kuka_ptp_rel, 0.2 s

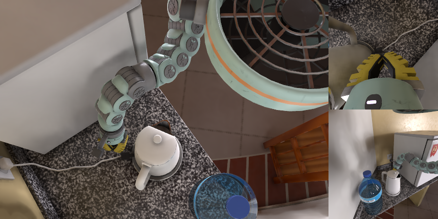R joints -33 9 -24 19 -29 -30 -42, 441 413 156, 2 37 -93, 100 -2 1, 0. Torso joints 728. Camera 263 518 1034, 5 -27 -96, -98 -18 0

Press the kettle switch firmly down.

PTP_REL {A1 -0.02, A2 -0.02, A3 -0.04, A4 0.00, A5 -0.10, A6 0.02, A7 0.01}
SET_torso({t1 -18.1})
